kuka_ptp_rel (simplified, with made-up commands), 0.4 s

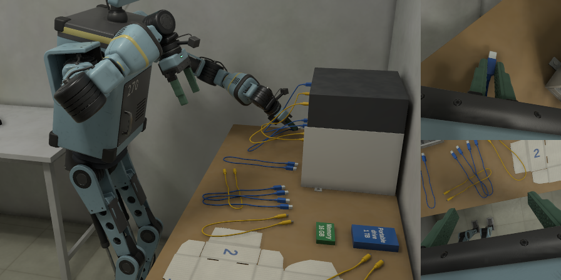R joints 107 67 -60 131 -86 104 -118, 372 -300 1215, 39 0 -92, 0 -100 0, 110. L joints 65 36 -67 82 16 -75 82, 627 328 896, 60 39 -70, 55 -83 0, 13. Torso joints 501. Base. Camera 749 -1577 1632, -22 89 -39, 97 24 -2

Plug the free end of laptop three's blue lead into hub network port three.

R: PTP_REL {A1 0.14, A2 -0.03, A3 0.10, A4 0.01, A5 0.09, A6 0.10, A7 0.05}
L: PTP_REL {A1 6.57, A2 5.44, A3 1.39, A4 11.61, A5 9.57, A6 -2.14, A7 -10.96}
L: GRIP(0.0)
